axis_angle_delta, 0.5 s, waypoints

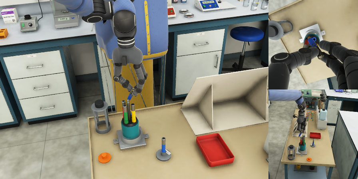R 709 -172 1048, 1 0 -100, 43 90 0, 0, tips 0 0 171, 15 22 178, -15 23 182. Camera 1529 -311 1584, -82 16 -55, 22 97 -6

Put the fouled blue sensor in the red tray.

position: 0.3 0.6 4.3; rotation: 0.09 -0.98 0.16 11.6; thumb: 0.0 1.3 -0.8; index: 0.0 0.0 0.0; middle: 0.0 -2.3 -0.8
